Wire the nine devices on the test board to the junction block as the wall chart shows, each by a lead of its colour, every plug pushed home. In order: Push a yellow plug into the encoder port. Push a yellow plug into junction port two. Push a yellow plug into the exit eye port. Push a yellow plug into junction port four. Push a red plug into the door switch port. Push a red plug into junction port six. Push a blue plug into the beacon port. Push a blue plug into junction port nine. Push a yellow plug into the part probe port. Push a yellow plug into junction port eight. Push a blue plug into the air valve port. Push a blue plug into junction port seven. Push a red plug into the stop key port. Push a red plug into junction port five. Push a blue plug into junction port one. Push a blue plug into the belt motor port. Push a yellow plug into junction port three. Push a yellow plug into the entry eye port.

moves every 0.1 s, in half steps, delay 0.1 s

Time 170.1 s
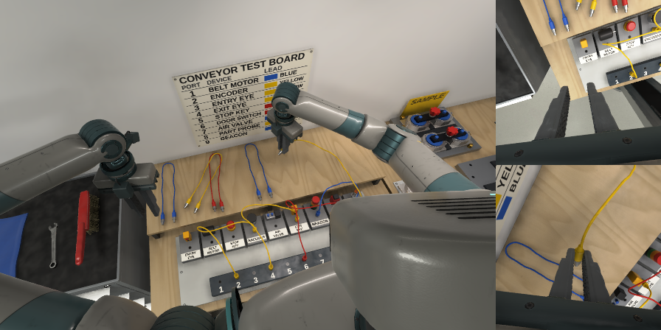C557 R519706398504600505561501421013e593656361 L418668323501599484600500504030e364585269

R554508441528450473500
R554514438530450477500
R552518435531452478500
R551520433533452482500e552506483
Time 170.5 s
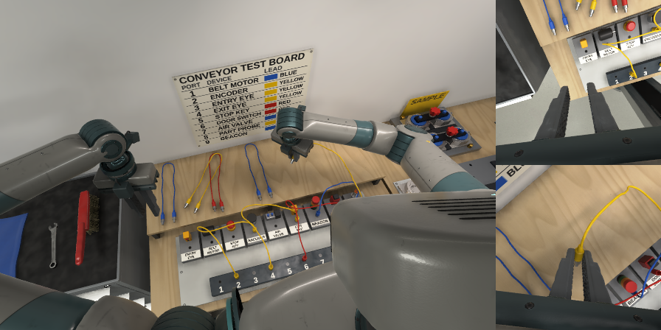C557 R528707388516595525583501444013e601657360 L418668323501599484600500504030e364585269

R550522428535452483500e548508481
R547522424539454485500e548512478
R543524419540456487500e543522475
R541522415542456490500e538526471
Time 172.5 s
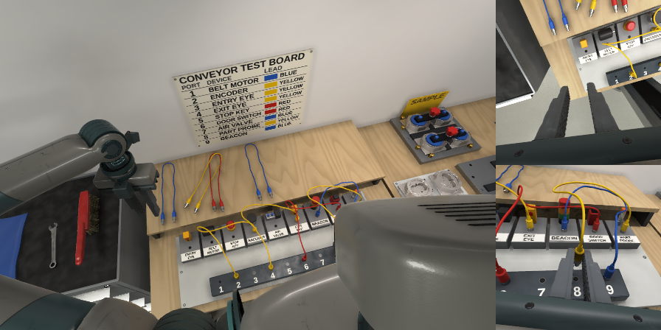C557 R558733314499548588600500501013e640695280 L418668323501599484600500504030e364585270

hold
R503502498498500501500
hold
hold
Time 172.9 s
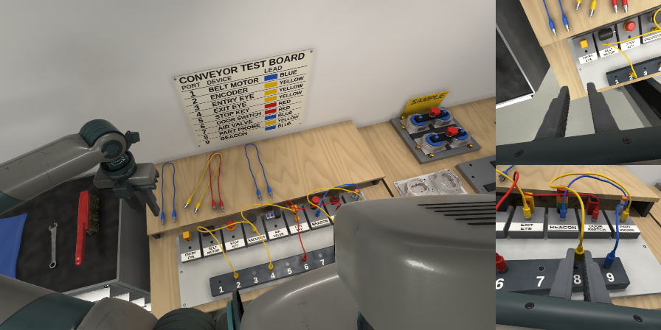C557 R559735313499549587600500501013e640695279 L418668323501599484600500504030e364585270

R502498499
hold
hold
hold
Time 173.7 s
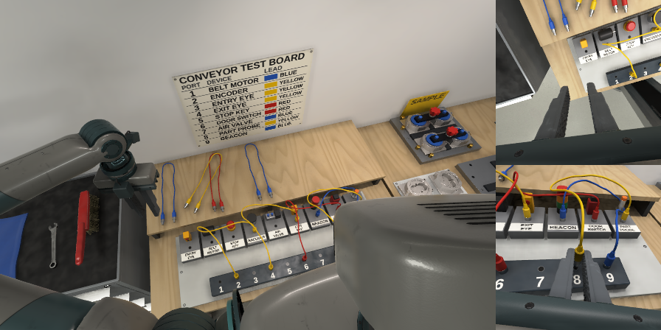C557 R559735313499550587600500501013e640695279 L418668323501599484600500504030e364585270

R499508498e500504483
R499512498e502502482
R502512499e501500487
R502512499e500500490
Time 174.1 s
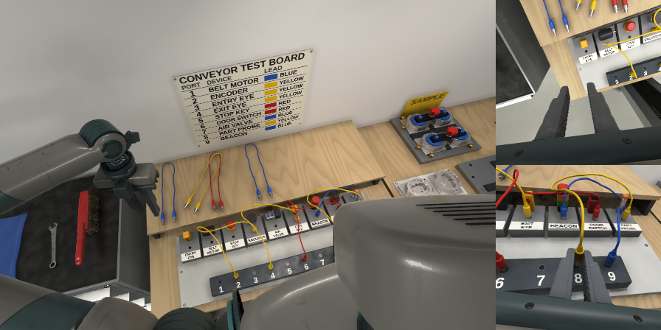C557 R558737313499550587600500501013e640695277 L418668323501599484600500504030e364585270

R503512498e500500490
R502514499e500500490
R502516499e500500490
R502518499e499500491
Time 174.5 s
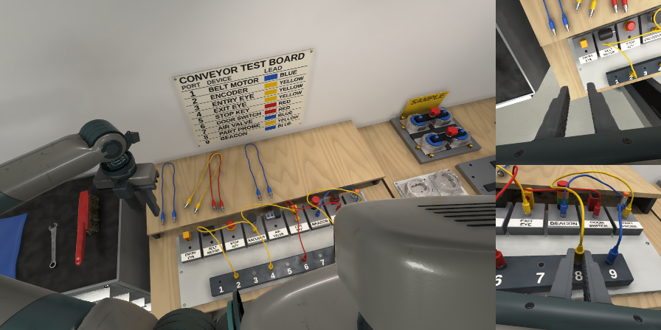C557 R558738313499549587600500501013e640695275 L418668323501599484600500504030e364585270

R502520499e500500493
R502518499e500500493
hold
R502512499
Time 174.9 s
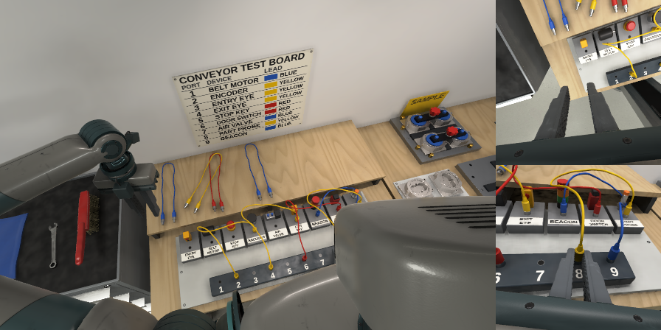C557 R558740312499547588600500500013e640695273 L418668322501599484600500504030e365585270

R502508499
R502504499e504498495
R502498499e505498489
R502496499e505498489
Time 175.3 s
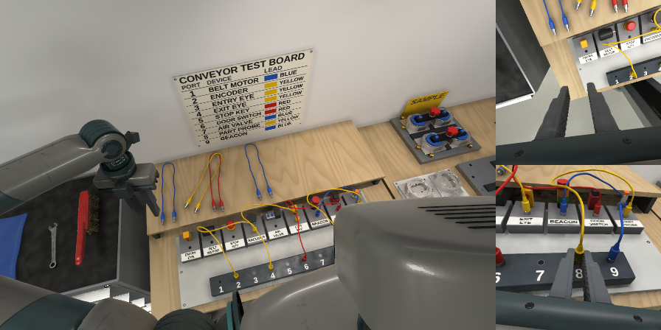C557 R558740312499548588600500500013e641695272 L418668323501599484600500504030e365585270

R502494499
R502494499500500500500
hold
hold
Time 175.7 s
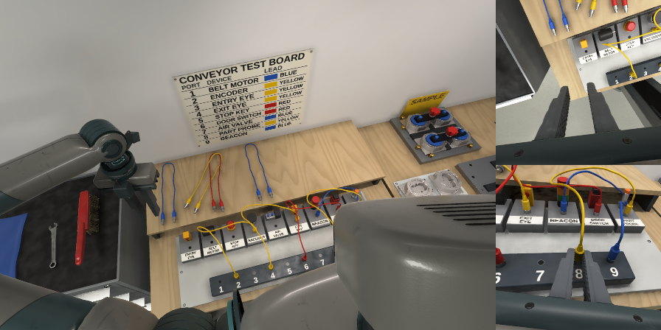C557 R558740313499550586600500501013e641695271 L418668323501599484600500504030e364585270

R502498499500500500500
hold
hold
hold
R502498499500500500500
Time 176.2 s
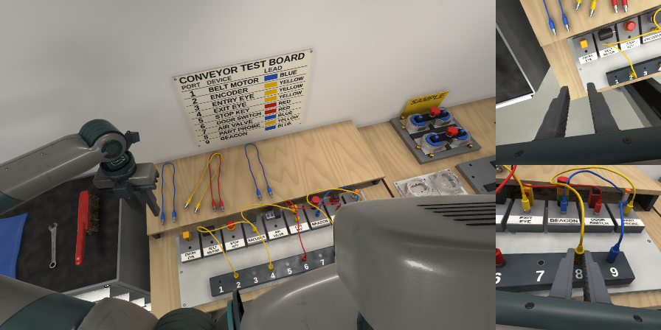C557 R558740313499551586600500501013e641695271 L418668323501599484600500504030e364585270

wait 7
R502500499500500500515
R502500499500500500510
hold
hold
hold
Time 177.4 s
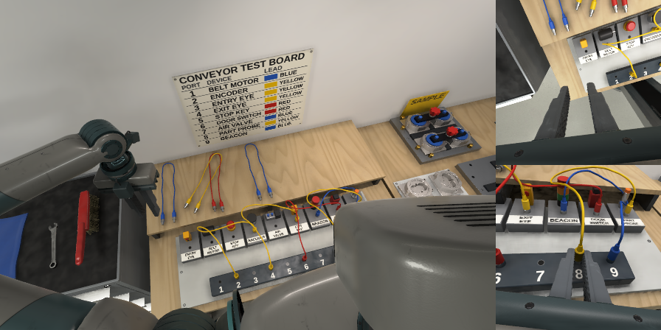C557 R558740313500551586600500501013e641695271 L418668323501599484600500504030e364585270

hold
R502498496
R502490489503500500500
R501480477e503498473
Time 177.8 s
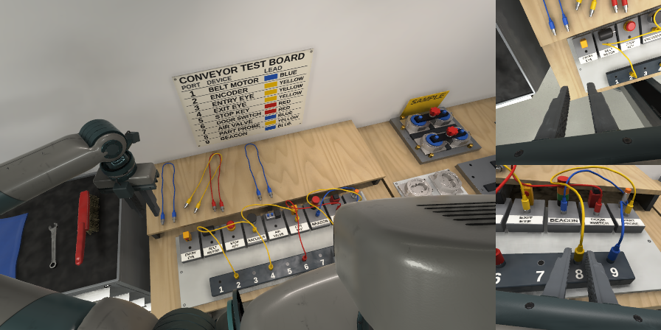C557 R558740313500551586600500501023e641695271 L418668323501599484600500504030e364585270

R502464457497500500500e507496447
R501452438493500500500e509492423
R502442426490500500500e510488405
R502438423490500500500e506484401
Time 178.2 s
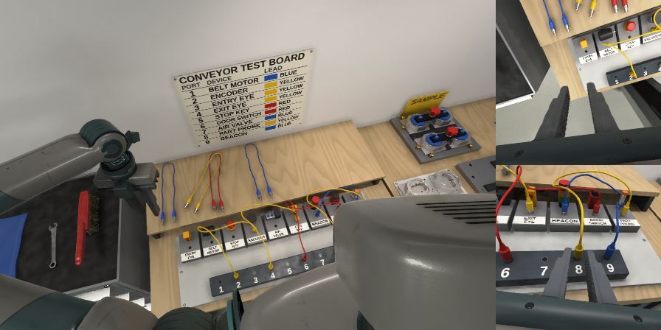C557 R558733305499553585600500501023e643694259 L418668323501599484600500504030e364585270

R500434451497498500500e505484413
R496432491510496500500
R495448513e498502497
R498472514510498500500e492512535
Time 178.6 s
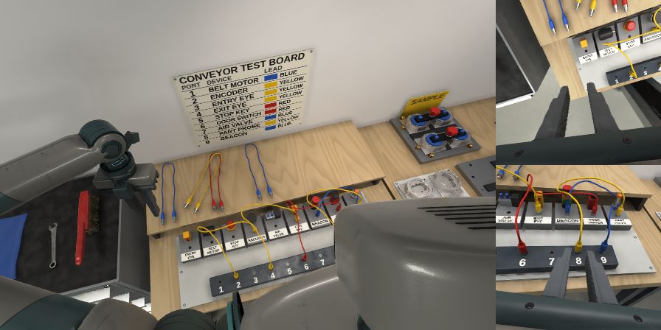C557 R558722298498554584600500502023e643692249 L418668322501599484600500504030e364585270

Re489516554
R503498500e487516562
Re485516562
R500496503503500500507e485514555
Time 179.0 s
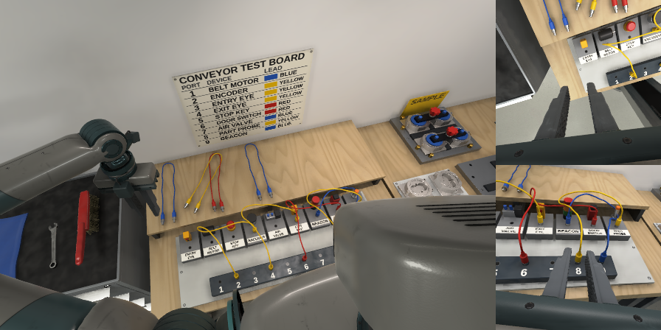C557 R557720299498551586600500503023e642694256 L418668323501599484600500504030e365585270

R487482526507498500500e484512540
R471466552513494501500e480514538
R458464576513492501500e474516547
R447470588510490500500e466520563
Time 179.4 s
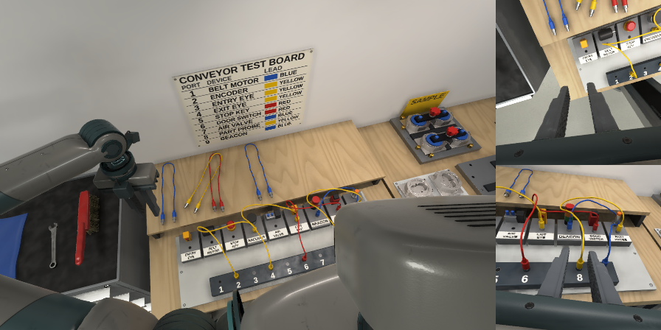C557 R555718303497548588600500504030e639696264 L418668323501599484600500504030e364585270

R439482598503490500500e459520575
R435490602497490500500e454518584
R431496604488490501500e445518589
R430500603480490499500e439516594
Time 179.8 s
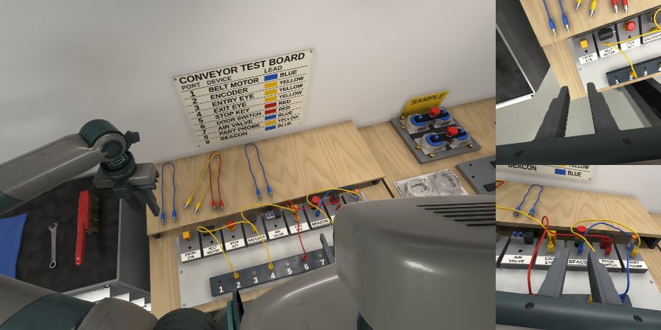C557 R543714322491546588599499510030e630701280 L418668323501599484600500504030e364585270

R430502603471492496500e425514599
R431500600462494495500e411508603
R432500594452496494500e399504607
R434498587445496492500e391496610
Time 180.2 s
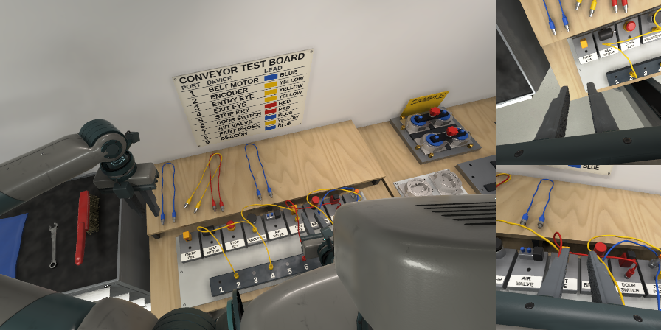C557 R531714341489561578599499515030e615703297 L418668323501599484600500504030e364585270

R437498581440494491500
R438496572443492491500e395474612
R446494552453492496500e442438643
R470496533468496496500e490400668
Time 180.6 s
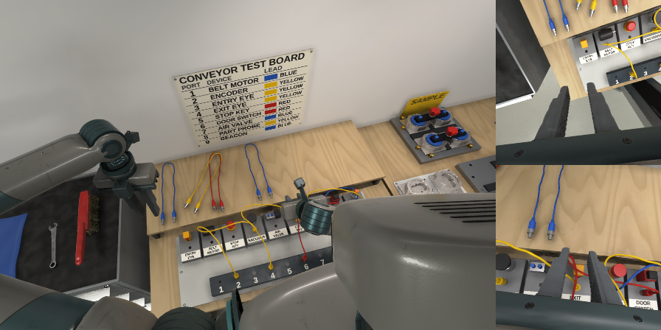C557 R521715354491582556598499517030e601701311 L418668323501599484600500504030e364585270

R490500521475500496500e510400644
R498504518479502495500e504428593
R493504515478500496500e492456555
R487500516479498498500e486468539
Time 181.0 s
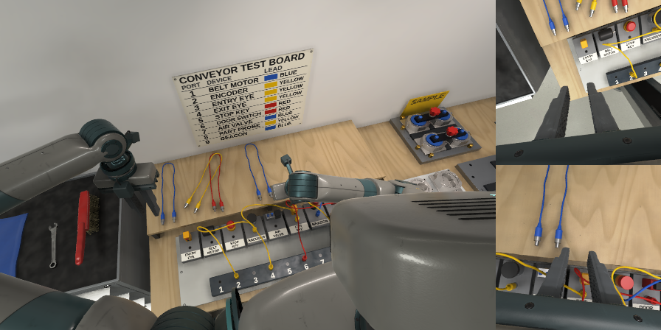C557 R516715360493591541598499519030e599686336 L418668323501599484600500504030e364585269

R478504525471498496500e477456550
R469508539457496491500e462436568
R461510549446496489500e450416582
R461510549440496488500e440408581
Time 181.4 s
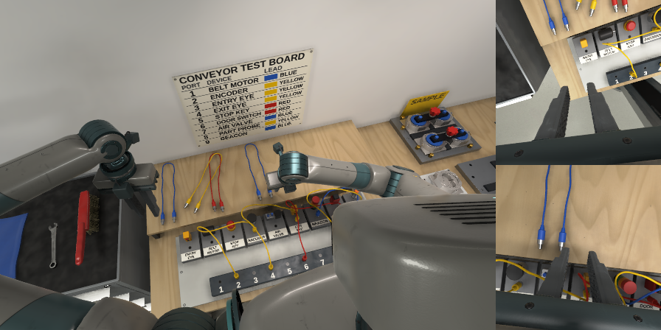C557 R511716366497598521598499521030e593675348 L418668322501599484600500504030e364585269

R463512541438496487500e434408573
R469510532438496487500e424412563
R471506525440498488500e416416551
R478504520446498489500e409420541
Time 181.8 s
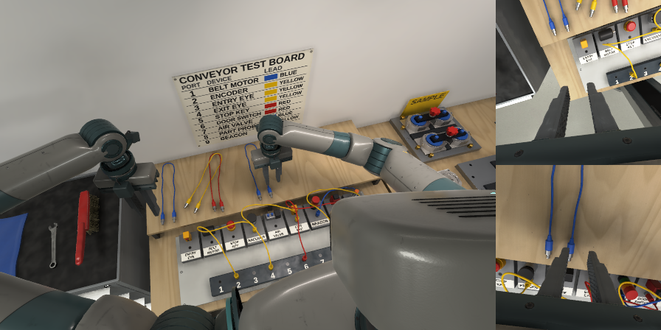C557 R505718373505599488597498523030e584663358 L418668323501599484600500504030e364585269

R481502515452498490500e407430528
R488502514460498491500e409448513
R491500509472500495500
hold
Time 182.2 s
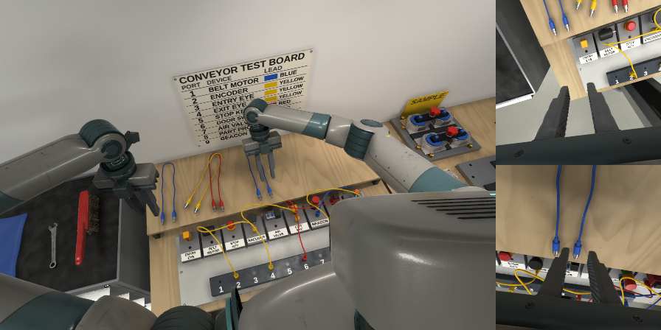C557 R501719376512590458597499525030e568651363 L418668323501599484600500504030e364585269

R502498499497500500500
hold
hold
hold
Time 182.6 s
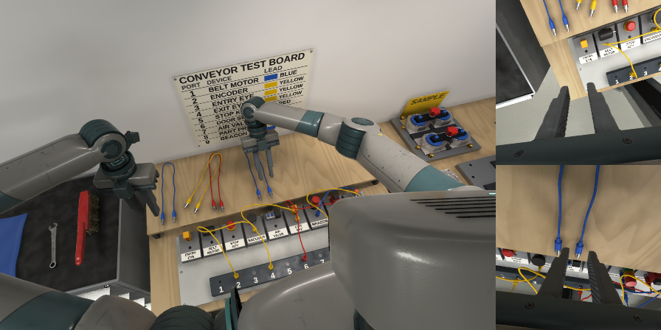C557 R501719377513587452597500525030e564649363 L418668323501599484600500504030e364585269

hold
R507506485492500499500
R512514472485502496500
R516524460479504495500
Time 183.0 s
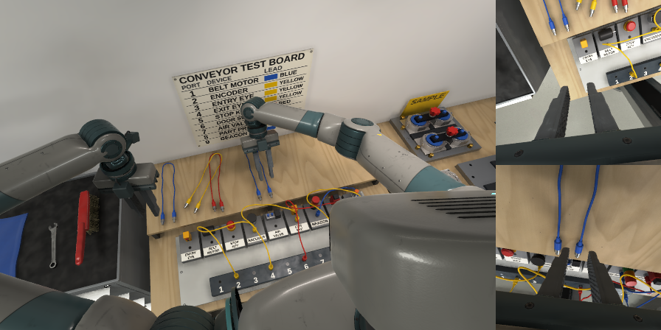C557 R501720376513586450597500525030e564649363 L418668323501599484600500504030e364585269

R516530460479504495500
R515540462481502497500
R511544470485502496500
R508540480490502497500
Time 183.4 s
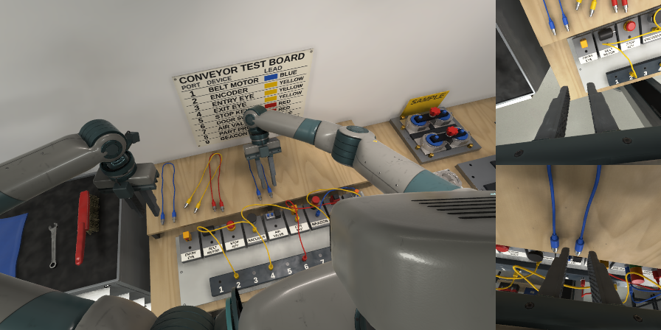C557 R503726369514579440597500523030e561654360 L418668323501599484600500504030e364585269

R506528491
hold
hold
hold
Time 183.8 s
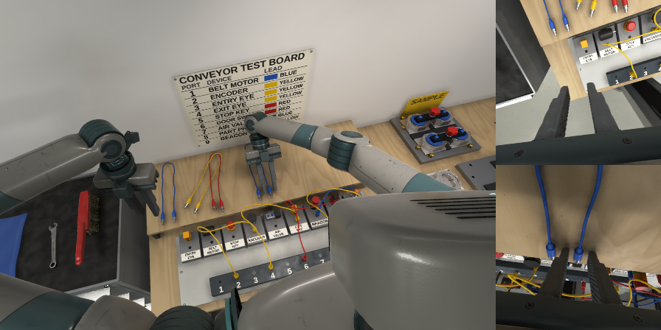C557 R503731368515576437597500522030e558656358 L418668323501599484600500504030e364585269

R503498498500500500470
hold
hold
hold
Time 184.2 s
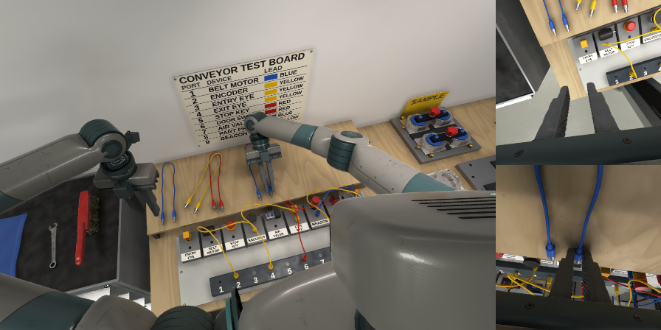C557 R503731368515576437597500522013e558656358 L418668323501599484600500504030e364585269

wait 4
R505498497
hold
hold
hold
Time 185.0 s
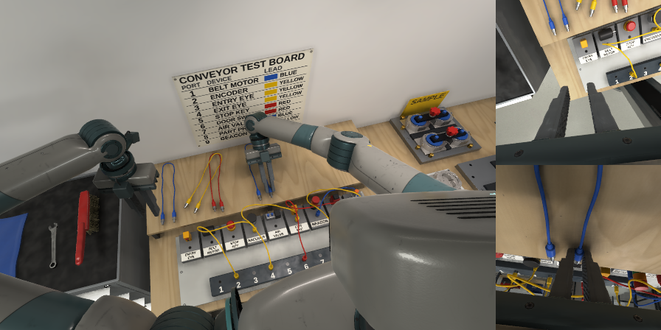C557 R504731368515576437597499522013e558657358 L418668323501599484600500504030e364585269

R504488499510500503500
R507476500519498506500
R511462502530498508500
R517454500537500511500e593486525
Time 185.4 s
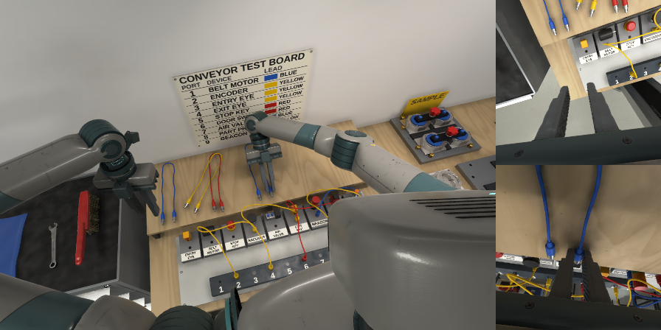C557 R504730368514580441597499523013e563657359 L418668323501599484600500504030e364585269

R522446500540500511500
R528440498542498512500
R531438495542496512500
R536438492544496513500
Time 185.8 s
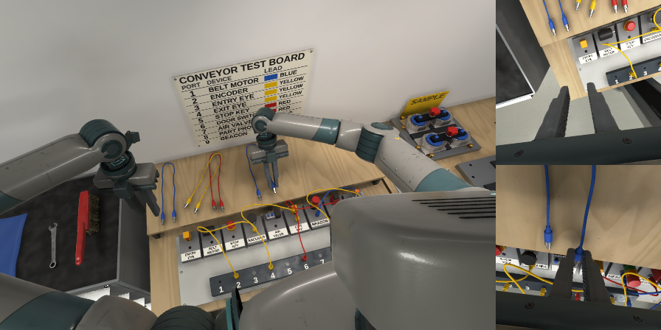C557 R508720369508594466597500524013e585653363 L418668323501599484600500504030e364585269

R540442487544496513500
R537444484544494513500
R527448476542494512500
R517454469542492512500
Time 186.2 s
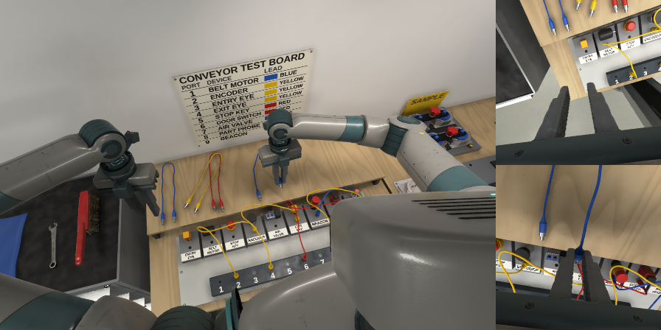C557 R514710367501600493596501527013e599650364 L418668323501599484600500504030e364585269

R505460462544492513500
R497466458544492513500
R488472455544492513500
R482480449544492513500
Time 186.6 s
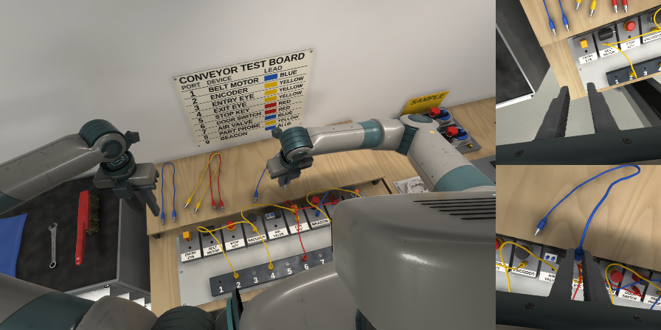C557 R515704361494598517595501531013e602650363 L418668323501599484600500504030e364585269

R479488446545492515500
R478496444543490516500
R478506444541488517500e465542481
R481518445541486517500e468546476
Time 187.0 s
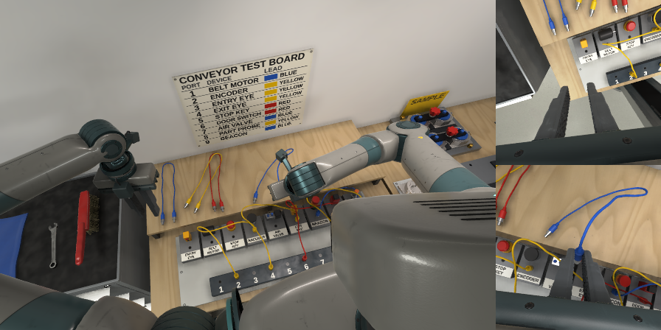C557 R510701352483588544593500537013e595657361 L418668323501599484600500504030e364585269

R483534444540486519500e479554470
R488550445537484518500e492558464
R497574446531482517500e511558460
R503594452524482513500e527552459
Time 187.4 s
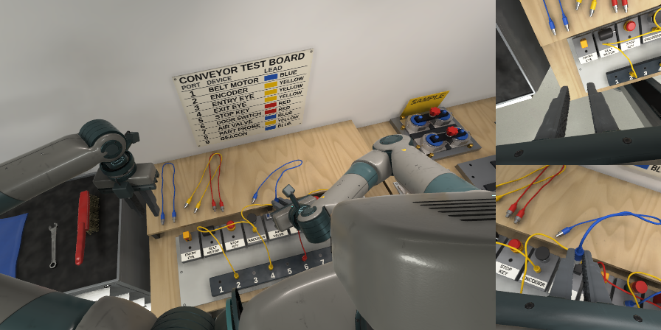C557 R507708342469573561589500545013e592667354 L418668323501599484600500504030e364585269

R506608464516484509500e537544462
R507608475509486506500e536534468
R505596489e527522476
R503578500e517514486
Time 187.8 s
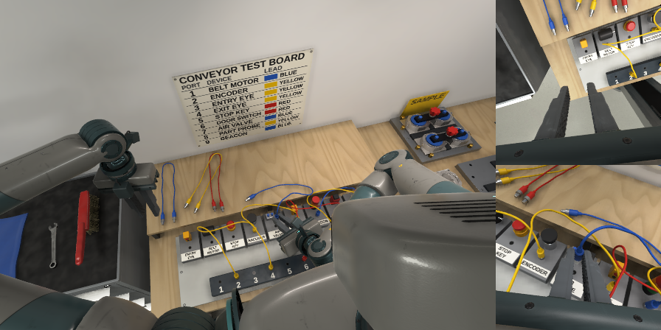C557 R507727336460565565585500553013e598674348 L418668323501599484600500504030e364585269

R501546504
R502522503
hold
hold
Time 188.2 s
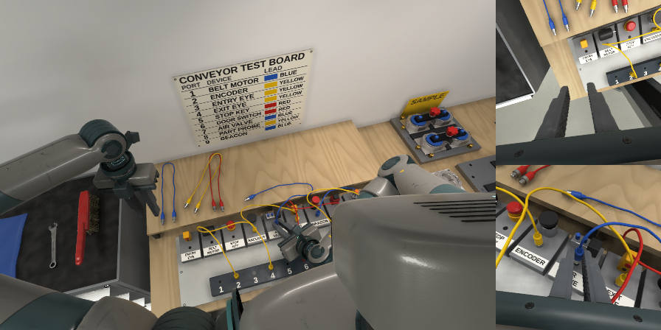C557 R507735337459565564584500554013e599675347 L418668323501599484600500504030e364585269

R502498499501500502500
R502498499
hold
hold
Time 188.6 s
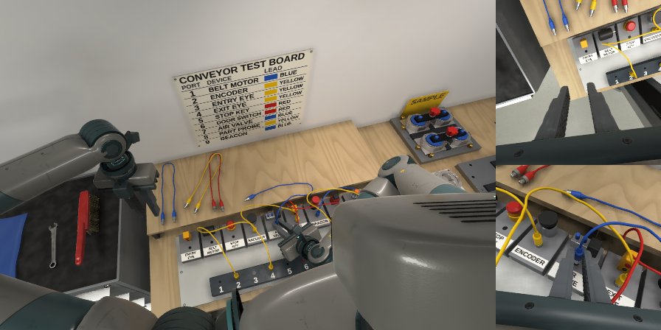C557 R507735337459564565584500554013e599675347 L418668323501599484600500504030e364585269

R502502499
R500506500
R500512500
R502514499
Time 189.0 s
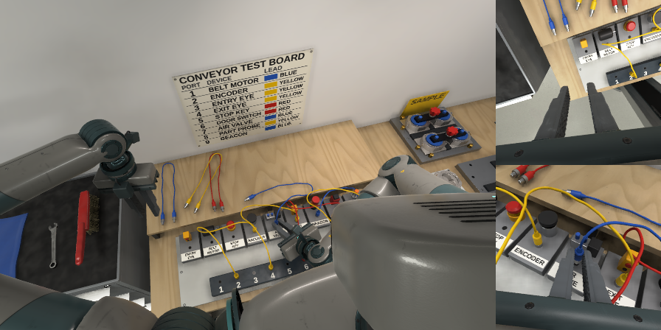C557 R507736337459564565584500554013e599676347 L418668323501599484600500504030e364585269

hold
hold
hold
hold
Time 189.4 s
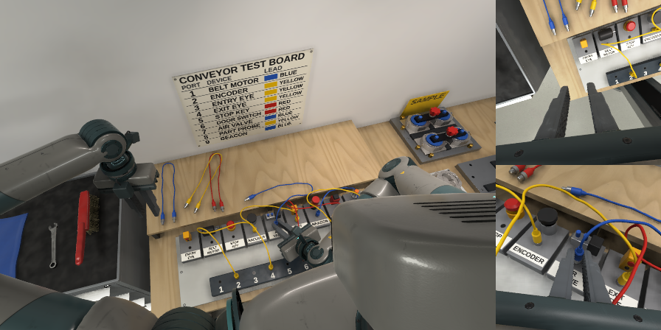C557 R507737337459564565584500554013e599676346 L418668323501599484600500504030e364585269

R502502499
R502506499
R502512499499500498500
R502514499
R502516499e494500502
R502520499e496500501
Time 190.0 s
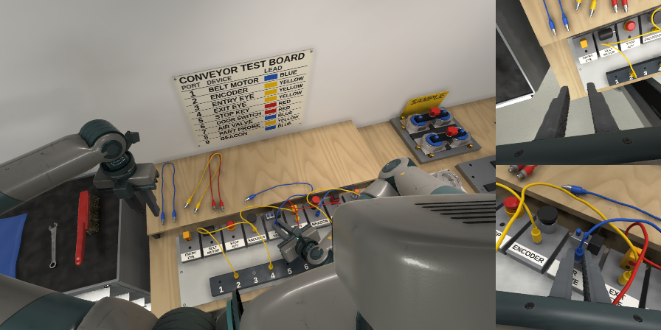C557 R507738337459564565584500554013e599677345 L418668322501599484600500504030e364585269

R502522499
hold
R502516499
R502514499
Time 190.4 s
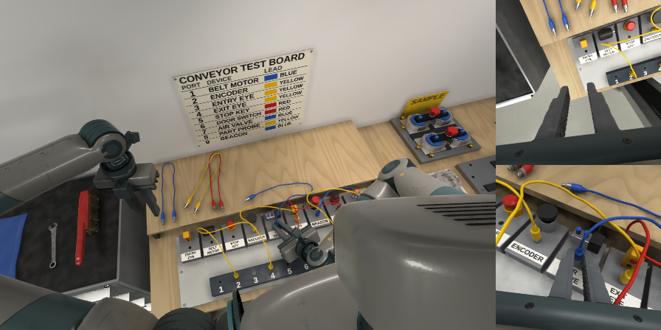C557 R507739337459563566585500553013e599677345 L418668322501599484600500504030e364585270

R502508499
R502504499
R502498499
hold
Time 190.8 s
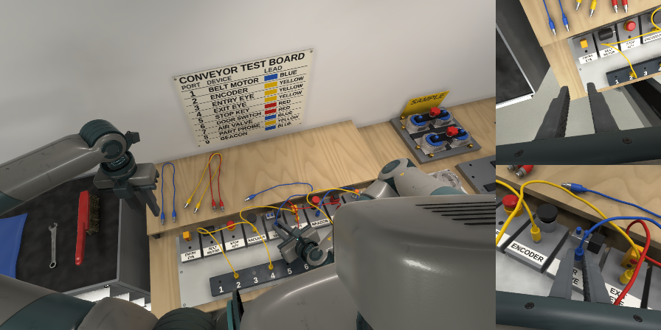C557 R507739337459564565585500553013e599677345 L418668323501599484600500504030e364585269

hold
hold
R500498497500500500514
R500498497500500500510
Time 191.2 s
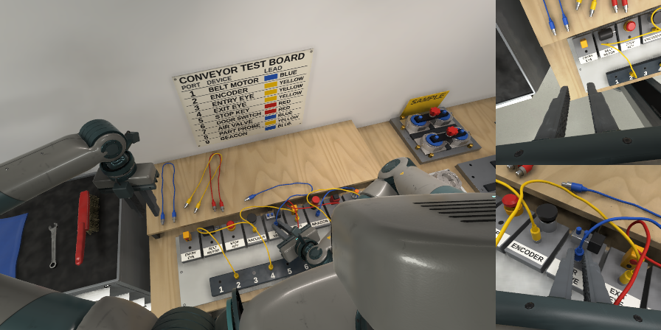C557 R507739337459565565584500554028e599677346 L418668323501599484600500504030e364585269

hold
hold
R503492498497502500500
R505476497492508496500e487492509
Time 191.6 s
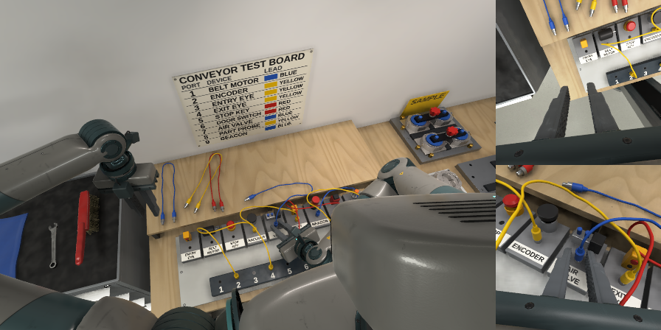C557 R507739337459565564585500553023e598677346 L418668323501599484600500504030e364585269

R507458493484516491500e478490513
R507446493475524486500e466490514
R505440494467532484507e459492511
R506434501464538484500e455492512
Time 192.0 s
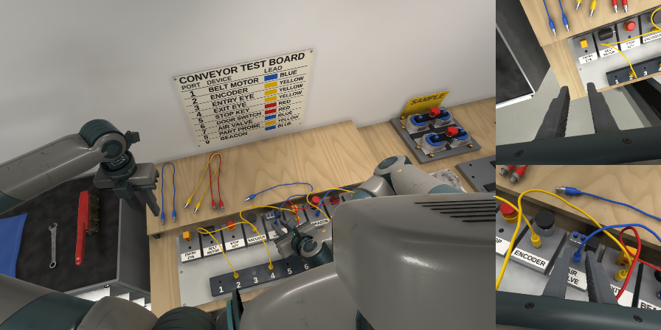C557 R508731336472575559591500542031e594675348 L418668323501599484600500504030e364585269

R506430508461542486500e454492510
R504428517460546489500e451478520
R500430522460548491500e449456536
R495434528461550493500e454436549
